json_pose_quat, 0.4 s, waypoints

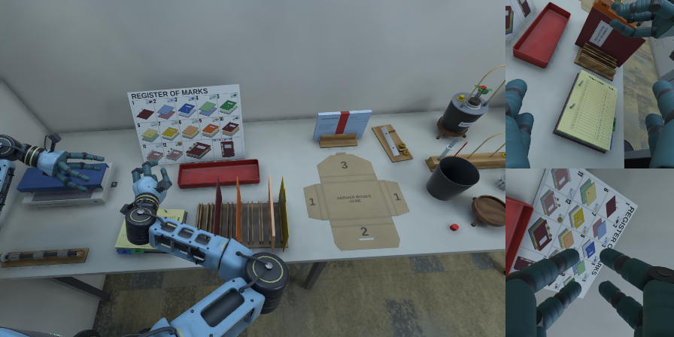R 553 -86 259, 92 23 -33, 18 50 85, 18, tips 19 -17 131, 19 17 131, -19 17 131, -19 -17 131. L 553 118 240, -1 -87 -49, -87 -24 43, 112, tips 19 66 131, 19 -66 131, -19 -66 131, -19 66 131. Base. Camera 106 -427 909, 58 6 -81, 6 -100 -3
{"right": {"position": [0.553, -0.086, 0.259], "rotation": [0.453, 0.343, 0.738, 0.363], "gripper": 0.018, "thumb": [0.019, -0.017, 0.131], "index": [0.019, 0.017, 0.131], "middle": [-0.019, 0.017, 0.131], "ring": [-0.019, -0.017, 0.131]}, "left": {"position": [0.553, 0.118, 0.240], "rotation": [0.438, 0.745, -0.436, 0.251], "gripper": 0.112, "thumb": [0.019, 0.066, 0.131], "index": [0.019, -0.066, 0.131], "middle": [-0.019, -0.066, 0.131], "ring": [-0.019, 0.066, 0.131]}, "base": [0.000, 0.000, 0.000]}

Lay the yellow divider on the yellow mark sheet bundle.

{"right": {"position": [0.549, -0.213, 0.265], "rotation": [0.326, 0.226, 0.879, 0.264]}, "left": {"position": [0.552, 0.117, 0.240], "rotation": [0.437, 0.745, -0.436, 0.251]}}
